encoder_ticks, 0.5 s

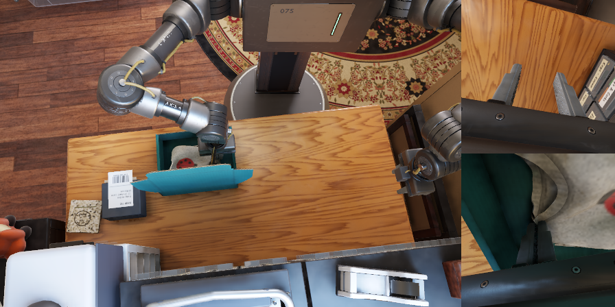R joints 104 36 -121 126 -65 -8 -11, 445 -252 28, 6 0 -100, 13 -99 1, 2. L joints 125 29 -126 101 -67 25 76, 555 261 183, 1 0 -100, 99 13 1, 46. Torso joints 632. Base. Camera 777 -174 1160, -29 -3 -96, -2 100 -3
3232,2456,675,3486,1305,1961,1925,2,3468,2378,617,3201,1289,2331,2910,46,632,0,0,2048

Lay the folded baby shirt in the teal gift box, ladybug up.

3234,2468,677,3509,1308,1944,1934,5,3468,2378,617,3202,1289,2331,2911,46,632,0,0,2048
